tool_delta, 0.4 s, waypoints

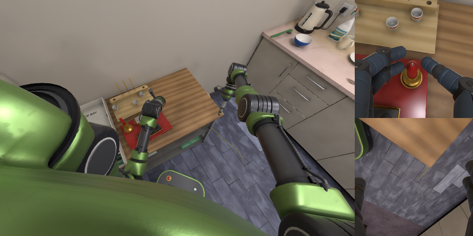R 296 741 496, 0 100 0, 35 0 94, 126, tips 0 -75 146, 12 74 147, -12 74 147. L -163 714 503, -43 70 57, 82 4 57, 20, tips 0 18 144, 12 -18 146, -12 -20 147. Base. Camera 911, 0 88 47, 100 0 0

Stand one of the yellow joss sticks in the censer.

R500500500 L624481598491552500505t500503501i500498500m500500500 B500500500
